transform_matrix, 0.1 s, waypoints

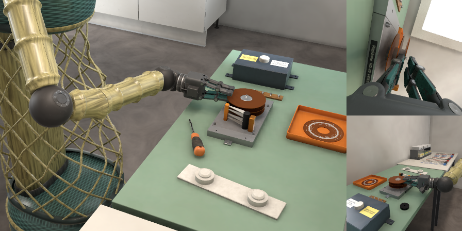R 722 -8 898, 99 9 -5, 5 0 100, 12. Camera 1088 -1362 1701, -32 78 -54, 92 40 3
matrix: -0.092 0.050 0.995 0.722 0.996 0.000 0.092 -0.008 0.005 0.999 -0.049 0.898; gripper: 0.012

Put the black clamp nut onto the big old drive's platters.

matrix: -0.090 0.041 0.995 0.702 0.996 0.000 0.090 -0.010 0.003 0.999 -0.041 0.899
